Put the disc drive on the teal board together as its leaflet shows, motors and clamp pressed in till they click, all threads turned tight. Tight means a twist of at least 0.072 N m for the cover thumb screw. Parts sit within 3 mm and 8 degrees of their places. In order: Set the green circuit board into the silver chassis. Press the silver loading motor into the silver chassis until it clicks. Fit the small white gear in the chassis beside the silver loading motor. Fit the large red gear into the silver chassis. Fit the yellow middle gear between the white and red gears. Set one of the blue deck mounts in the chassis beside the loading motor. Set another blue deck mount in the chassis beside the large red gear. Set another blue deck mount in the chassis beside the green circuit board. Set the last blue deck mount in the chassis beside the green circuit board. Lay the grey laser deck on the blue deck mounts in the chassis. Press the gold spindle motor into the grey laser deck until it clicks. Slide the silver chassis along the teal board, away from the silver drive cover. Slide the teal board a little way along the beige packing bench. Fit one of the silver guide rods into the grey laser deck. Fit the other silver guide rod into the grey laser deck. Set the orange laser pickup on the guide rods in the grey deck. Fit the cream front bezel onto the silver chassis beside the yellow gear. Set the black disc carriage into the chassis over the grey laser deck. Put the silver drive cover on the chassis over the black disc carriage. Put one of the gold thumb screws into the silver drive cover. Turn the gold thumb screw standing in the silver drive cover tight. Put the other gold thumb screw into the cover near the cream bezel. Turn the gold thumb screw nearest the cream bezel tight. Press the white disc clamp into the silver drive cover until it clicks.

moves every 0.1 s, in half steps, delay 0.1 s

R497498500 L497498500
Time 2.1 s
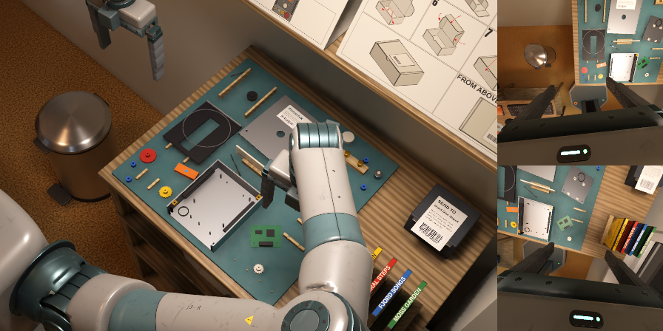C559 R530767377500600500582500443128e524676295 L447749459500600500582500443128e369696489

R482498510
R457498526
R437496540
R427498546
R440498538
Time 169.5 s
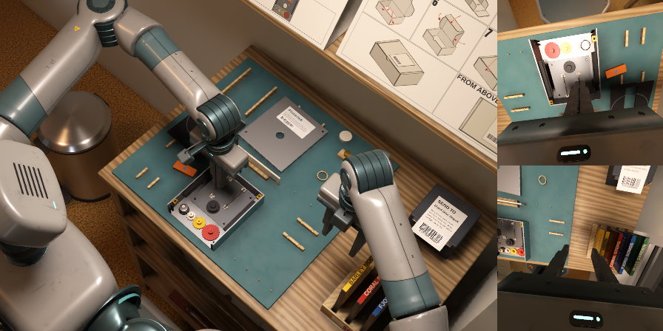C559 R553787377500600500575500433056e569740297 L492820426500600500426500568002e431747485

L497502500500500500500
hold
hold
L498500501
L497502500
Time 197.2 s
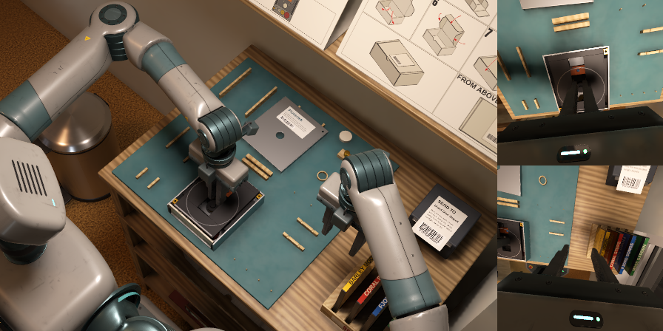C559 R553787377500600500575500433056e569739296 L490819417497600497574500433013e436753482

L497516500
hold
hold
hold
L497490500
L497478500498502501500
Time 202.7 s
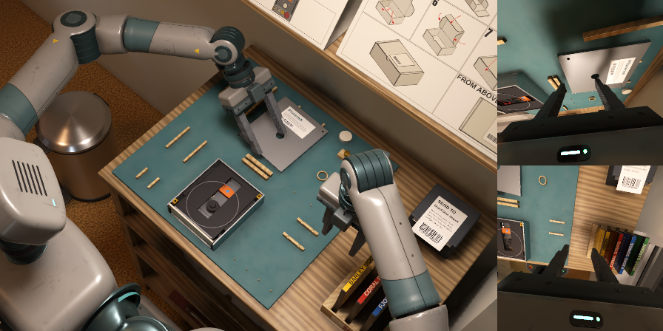C559 R553787377500600500575500433056e569739296 L522822457540582459571500570074e410771493

L497512500
L497512500
L497508500
hold
hold
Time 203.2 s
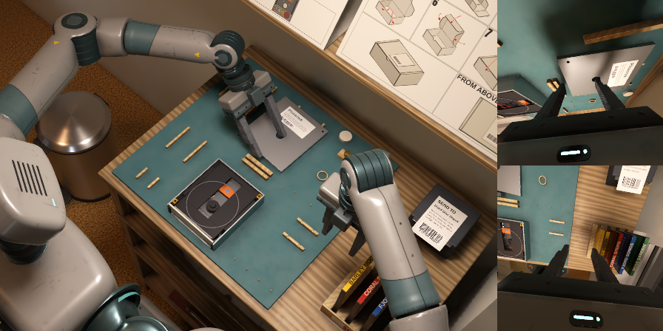C559 R553787377500600500575500433056e569739296 L522824457540582459571499570074e410773493

hold
L497498500500500500460
L497498500500500500460
L497498500500500500460
L497498500500500500490
L493484495500500500490
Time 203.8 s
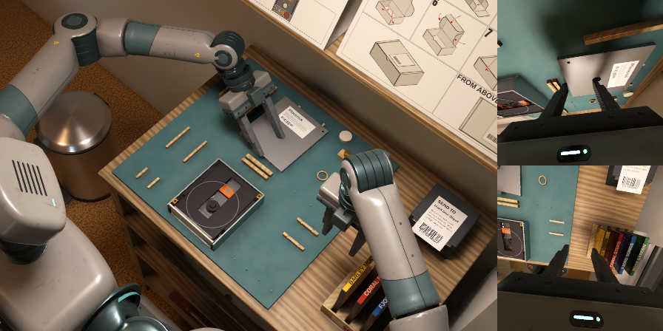C559 R553787377500600500575500433056e569739296 L522825457540582459571500570062e410773493

L488460486500500500490
L473440465
L453436438503500500500
L432446414503498500500
L422462401501496502500e462474514
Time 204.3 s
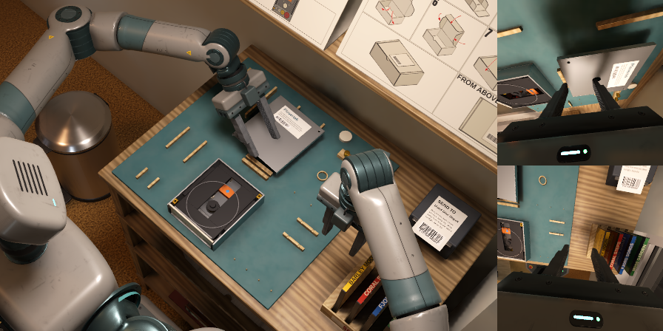C559 R553787377500600500575500433056e569739296 L516815448540583461571499571062e406767495

L418476394e469476510
L417484392500498503500e474482509
L415486391500498503500e485486504
L417488392500498503500e496486501
L417488392500498503500e504486499
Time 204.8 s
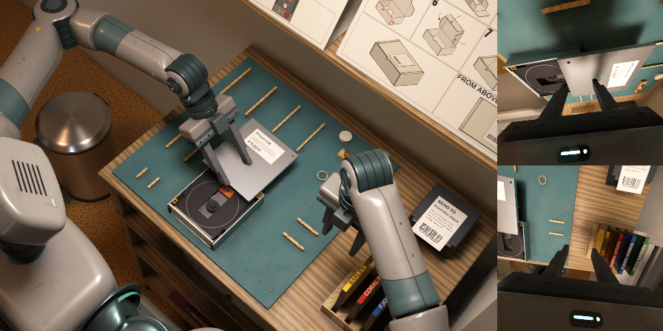C559 R553787377500600500575500433056e569739296 L498811425540584463569499573062e401762497

L417490392500498503500
L424498402501498502500
L438512421
L458518447
L477514473
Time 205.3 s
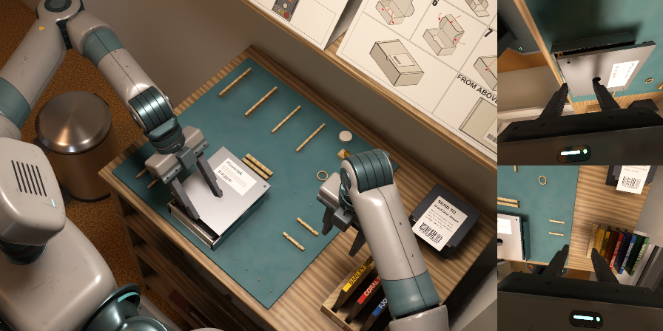C559 R553787377500600500575500433056e569739296 L484812406540584464567500574062e404762496

hold
hold
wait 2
L497500500
L496502498500500497500
L496506498
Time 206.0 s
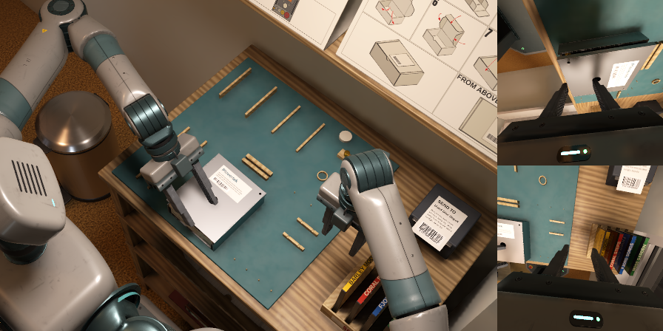C559 R553787377500600500575500433056e569739296 L483813405539584464568500574062e405764496

L497506500
L497508500
L497506500
L496504501
L494502502
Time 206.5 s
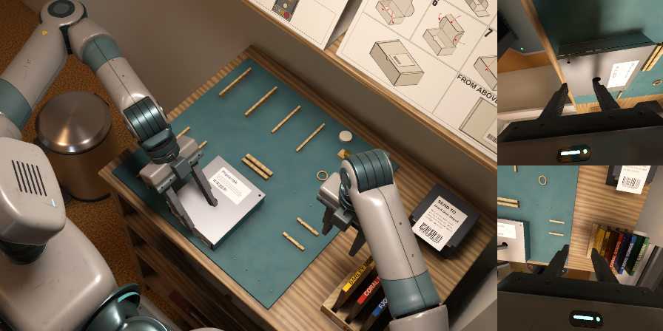C559 R553787377500600500575500433056e569739296 L482815405540584464568500574062e404765496

L493502504498500494500
L494502502494500492500
L496506501
L498506501
L498506501
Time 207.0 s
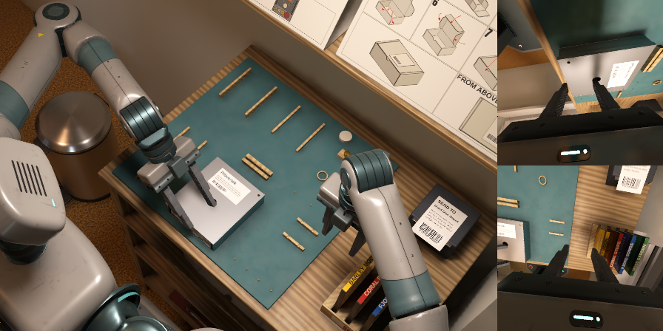C559 R553787377500600500575500433056e569739296 L482817405543581461568500574062e400769497

hold
L497500500
hold
hold
R497498500500500500466 L497500500500500500510
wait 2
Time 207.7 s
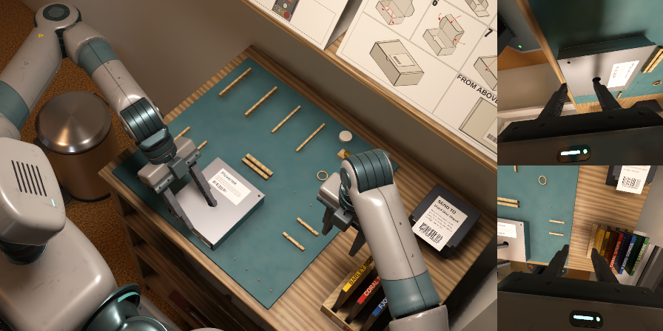C559 R553787377500600500575500433039e569739296 L482817405543582461568500574072e400769497

hold
R501508510500490500500 L494484502
R506526529500470500500 L489462509e487468506
R514550551500448500500 L474442528501508502500e462444514
R520570570500428500500 L452436551505520506500
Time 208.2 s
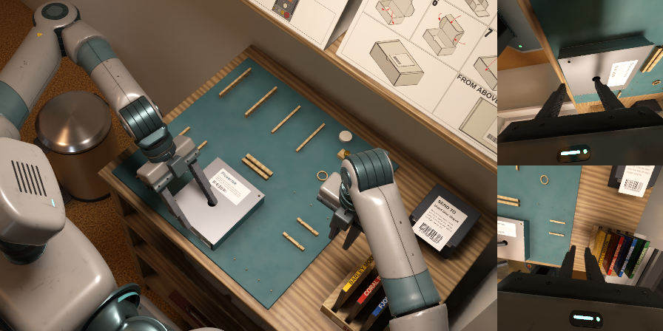C559 R554789380499600500581500441022e570741300 L481814406543582461568500574072e398765498

R523580580502418499500 L435442571512538511500
R523580583502414499500 L423450579520560514500e444452511
R525578581502416499500 L417456581526578515500
R527574587502414499500 L412458588531590515500
R530566598503412497500 L409458593536598514500
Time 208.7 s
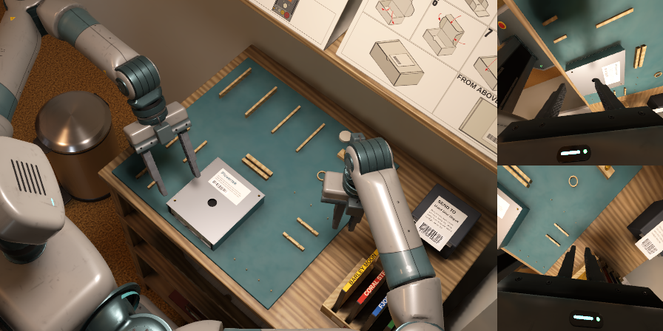C559 R560807397499600499600501498022e571750315 L467803422521589460590498544072e386753500

R535550609503408497500e492520601 L409458600539600509500e500470497
R536532616503408497500 L412456603539600503500e480454498
R538518622502406499500 L415456607540600498500
R537510624502408499500 L417456607540598492500
R540506624503410497500 L421456604537594487500e419472498
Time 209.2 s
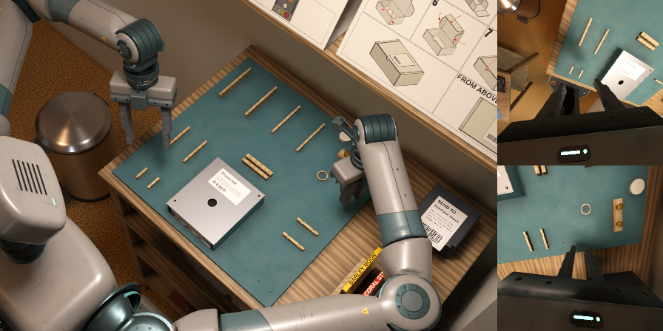C559 R568816421499600499579502562022e568753339 L449794444497598482596498471072e380744500

R537506618503420497500 L427460599531580487500e404478495
R532512599503448497500 L436470583519552492500e405488494
R524514574 L450482561
R515510542 L470492536
hold
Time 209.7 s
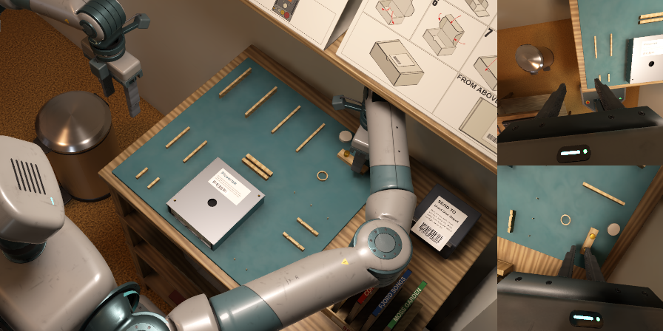C559 R575819443499600499546501589022e561754360 L435787462500600499574499433072e361742499

R503498503
R502498499502500499500
hold
hold
hold
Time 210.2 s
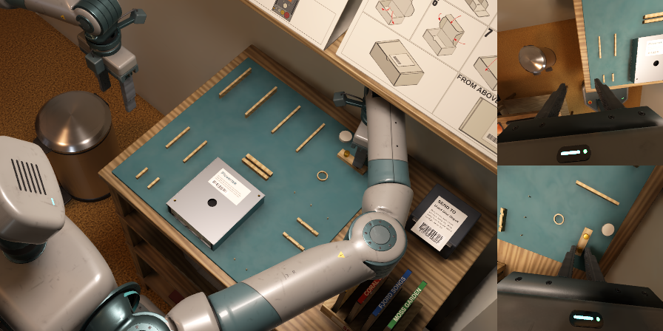C559 R575819444500600500545500589022e561754360 L434787463500600500574500433072e361742499

hold
R500498497 L502498496
R502498496
hold
hold
hold
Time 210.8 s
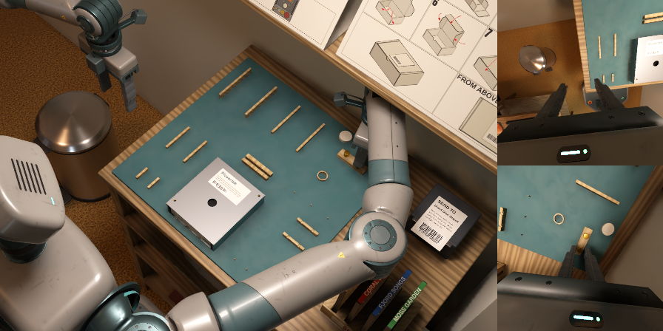C559 R576820444500600500545500589022e561754360 L435787463500600500574500433072e361742499

hold
R499500496
R499502496502500499500
R499506496
R500508497
R499510498
R499510498
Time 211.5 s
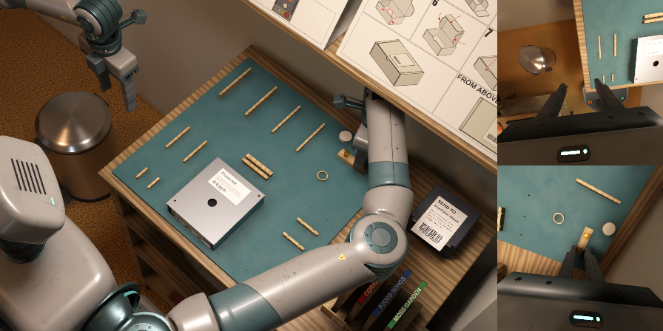C559 R576821444500600500546500589022e561755359 L435787463500600500574500433072e361742499

R499512498
R499510498
R500508497
hold
hold
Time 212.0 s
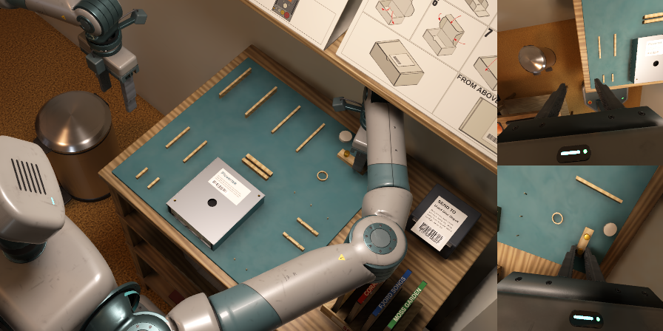C559 R576823444500600500545500589022e561757359 L435787463500600500574500433072e361742499

hold
R497498497500500500478
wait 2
R499498498
hold
R497478497
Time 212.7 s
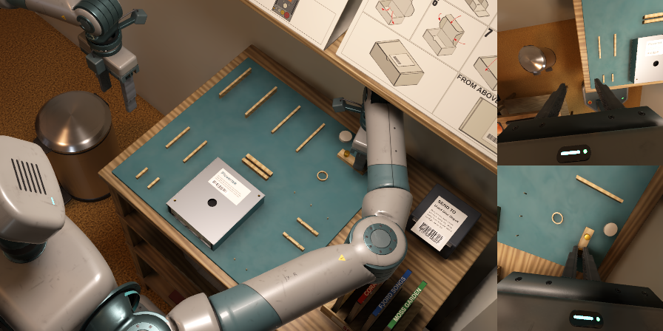C559 R576823443500600500545500589012e561757359 L435787463500600500574500433072e361742499

R493448495e500470503 Le503502500
R463438484500474500500
R425452467500440500500
R390476451500406500500
R378490443498388501500e518498456
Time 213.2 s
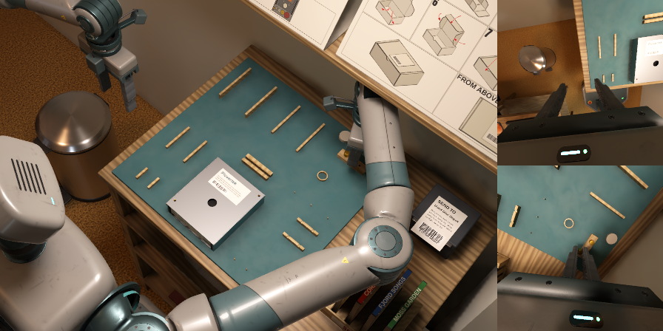C559 R565815440501600501519499598012e563752354 L435787463500600500574500433072e361742499

R373496443498378501500
R373498443497374503500
R371494444497374503500
R373490443497374503500e504502492
R374480444500374503500e498490501
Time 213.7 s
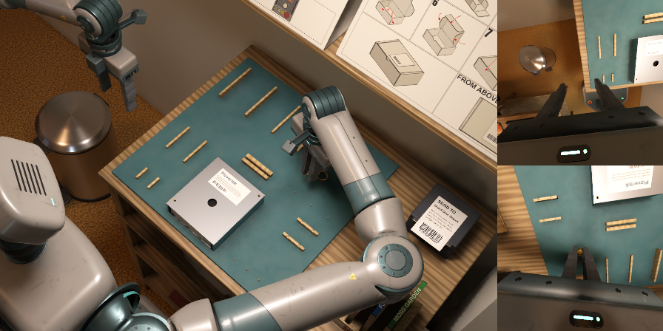C559 R538814428501600500433501574012e566752348 L435787463500600500574500433072e361742499

R375472446500374503500
R388476451498392501500
R407484458498420501500
R439494471498454501500
R467498483498478501500
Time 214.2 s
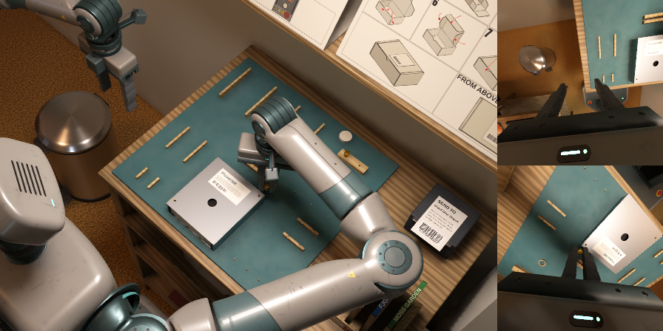C559 R516810419501600500401501512012e565750350 L435787463500600500574500433072e362742499

hold
hold
hold
hold
R497502500501502502500
R498506501
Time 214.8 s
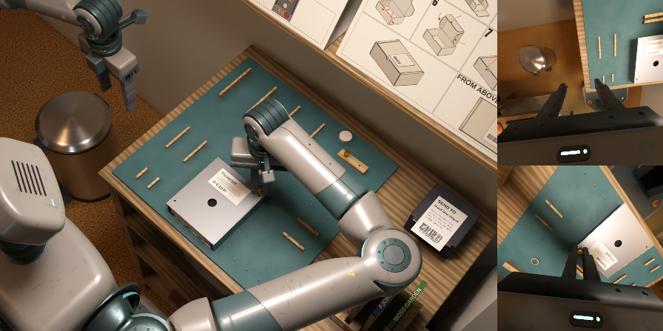C559 R515810418500600500400500509012e565750350 L435787463500600500574500433072e362742499

R498508501
R500510500
R499510498
R499510498
R500510497
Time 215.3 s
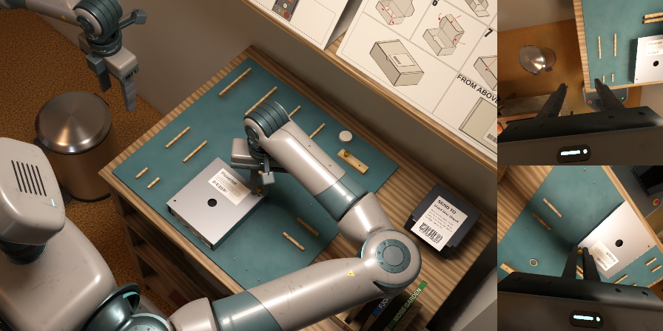C559 R515813419500600500400500509012e565752350 L435787463500600500574500433072e362742499

R500512497
R500512497
R499510498
R499510498
R499508498
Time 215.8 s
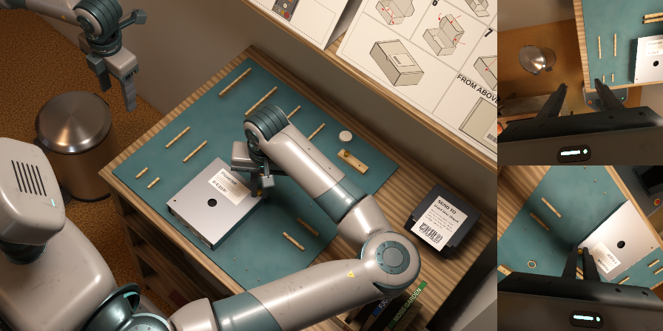C559 R515815418500600500400500509012e565754350 L435787463500600500574500433072e362742499

R499506498
R499498498
hold
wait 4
R499498498500546500500
R499498498500594500500
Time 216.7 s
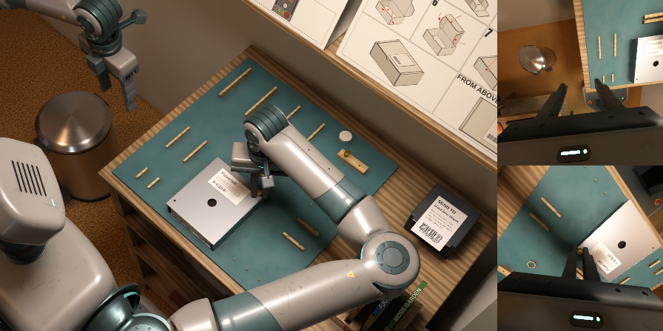C559 R515816418500600500401500510012e565754350 L435787463500600500574500433072e362742499

R499498498500630500500
R499498498500638500500
R499498498500640500500e500492500
R499498498500640500500
R499498498500642500500
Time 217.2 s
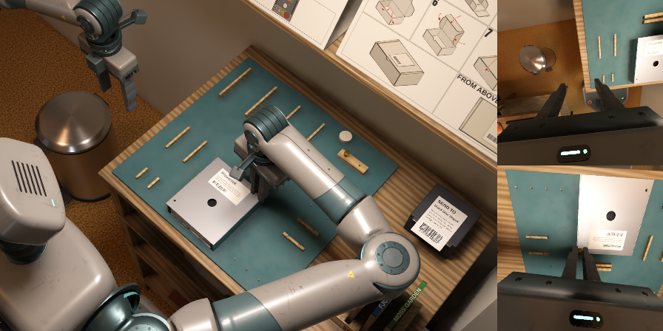C559 R515816419500600500450500587012e565753350 L435787463500600500574500433072e362742499

R499498498500642500500
R499498498498642501500
R499498498498640501500e500492500
R499498498498640501500
R499498498500640500500
